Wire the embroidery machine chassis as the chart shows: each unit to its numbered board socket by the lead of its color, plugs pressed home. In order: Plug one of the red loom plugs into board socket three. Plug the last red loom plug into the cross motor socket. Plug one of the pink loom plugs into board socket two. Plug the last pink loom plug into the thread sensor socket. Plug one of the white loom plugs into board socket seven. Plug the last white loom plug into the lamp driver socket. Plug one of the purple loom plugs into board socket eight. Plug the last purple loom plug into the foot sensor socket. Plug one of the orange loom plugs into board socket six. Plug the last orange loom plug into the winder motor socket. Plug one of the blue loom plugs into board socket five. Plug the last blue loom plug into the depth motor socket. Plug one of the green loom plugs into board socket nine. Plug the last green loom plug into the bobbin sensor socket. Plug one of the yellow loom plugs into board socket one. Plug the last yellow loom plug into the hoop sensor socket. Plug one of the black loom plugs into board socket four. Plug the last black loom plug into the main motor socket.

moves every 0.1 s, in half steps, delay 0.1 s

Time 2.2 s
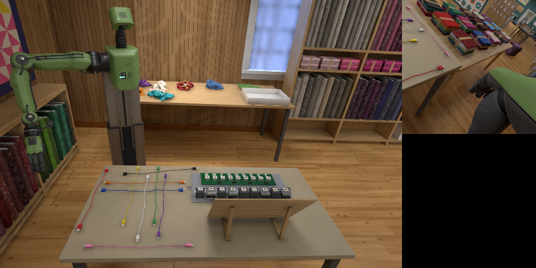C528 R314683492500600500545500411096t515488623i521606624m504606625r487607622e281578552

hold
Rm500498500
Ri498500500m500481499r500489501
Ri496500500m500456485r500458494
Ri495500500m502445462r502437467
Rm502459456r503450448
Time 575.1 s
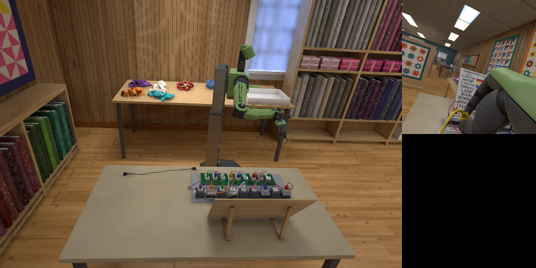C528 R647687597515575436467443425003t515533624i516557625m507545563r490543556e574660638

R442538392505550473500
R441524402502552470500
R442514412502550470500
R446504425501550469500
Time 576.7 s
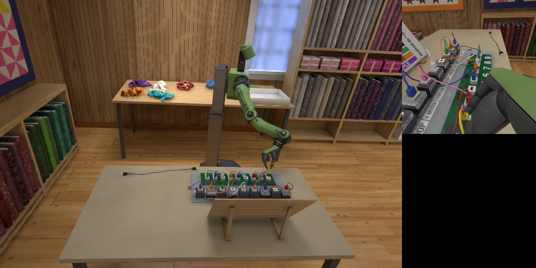C528 R615714556500582443400501502003t515533624i516557625m507545563r490543556e599672643

hold
hold
hold
hold
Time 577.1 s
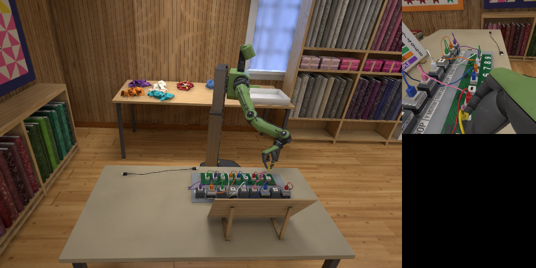C528 R615714556500582443400501502003t515533624i516557625m507545563r490543556e599672643

hold
hold
hold
hold
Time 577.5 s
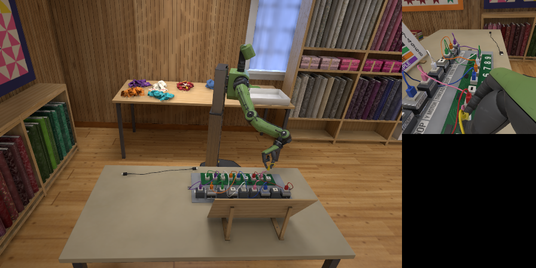C528 R615713556500582443400501502003t515533624i516557625m507545563r490543556e599672643

hold
hold
hold
hold
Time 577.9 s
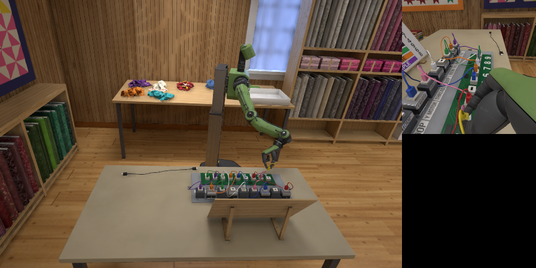C528 R615713556500582443400501502003t515533624i516557625m507545563r490543556e599672643

hold
hold
hold
R517508498500498492500
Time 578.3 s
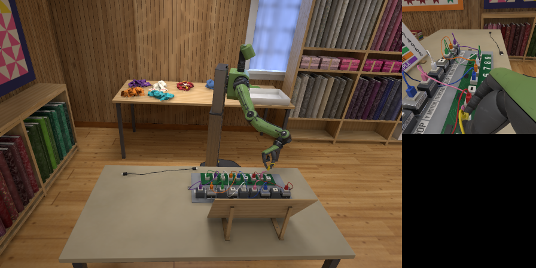C528 R615713556500582443400501502003t515533624i516557625m507545563r490543556e599672643

R534518495502498484500
R538528497503496483500
R530534497500496486500
R502532493
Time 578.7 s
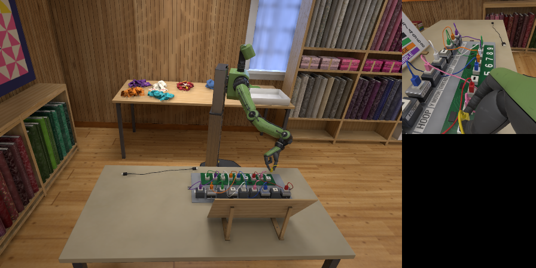C528 R621717555508583445401510501003t515533624i516557625m507545563r490543556e604672644

R478528491501500499500
R469514488501502501500
R475502488
R486498494
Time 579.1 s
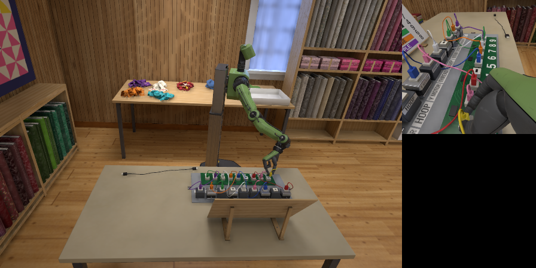C528 R618723553510583445401513501003t515533624i516557625m507545563r490543556e605671644

hold
R497498500
hold
hold
